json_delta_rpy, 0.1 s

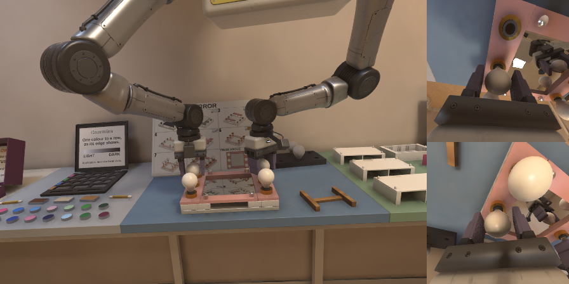R 96 47 86, 1 0 -100, -74 68 -1, 53. L 61 260 87, 0 0 -100, 22 -98 0, 51. Base. Camera -656 9 361, 94 23 -24, 22 -97 -8

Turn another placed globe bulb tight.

{"right": {"position": {"x": -0.7, "y": -0.4, "z": 0.1}, "rotation": {"roll": 0.1, "pitch": 0.0, "yaw": 5.5}, "grip": 0.54}, "left": {"position": {"x": -0.6, "y": -0.1, "z": 0.0}, "rotation": {"roll": -0.2, "pitch": 0.2, "yaw": 6.0}, "grip": 0.51}}
